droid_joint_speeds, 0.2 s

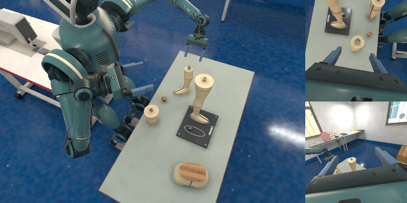R joints 38 40 5 141 -108 71 9, 408 -156 648, 71 70 -7, 71 -70 10, 110. L joints 84 74 -100 92 -61 66 -87, 437 339 295, 1 -51 -86, -100 7 -6, 85. Torso joints 394. Base. Camera 662 -525 1175, -29 46 -84, 89 45 -6

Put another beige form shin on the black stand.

[0.00, 0.00, 0.00, 0.00, 0.00, 0.00, 0.00, 0.00, -0.01, 0.00, 0.00, 0.00, 0.00, -0.02, -0.01, 0.23, 0.000, 0.000, 0.000, 0.00]
